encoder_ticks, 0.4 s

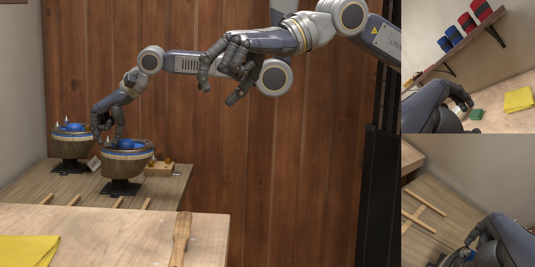R joints 8 11 21 83 -7 -56 5, 484 -405 148, 0 -1 -100, 84 -55 0, 13, tips 15 28 124, 15 67 125, 6 44 72, -10 41 63, -22 40 57. L joints -13 -13 10 130 5 -49 -1, 452 169 361, 50 -7 -87, -86 7 -50, 36, tips 15 -21 125, 24 -72 125, 6 -72 125, -10 -40 66, -21 -39 59. Torso joints 819. Base. Camera 847 976 501, -40 -89 -23, -91 41 2
2138,2173,2290,2987,1964,1413,2103,13,15,28,124,15,67,125,6,44,72,-10,41,63,-22,40,57,1899,1895,2167,3522,2109,1488,2041,36,15,-21,125,24,-72,125,6,-72,125,-10,-40,66,-21,-39,59,819,0,0,2048

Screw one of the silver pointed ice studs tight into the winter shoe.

2429,2256,2121,2880,2363,1268,1417,13,15,28,124,15,67,125,6,43,75,-10,41,65,-22,40,59,1899,1896,2167,3522,2108,1487,2041,36,15,-21,125,24,-72,125,6,-72,125,-10,-40,65,-21,-39,59,819,0,0,2048
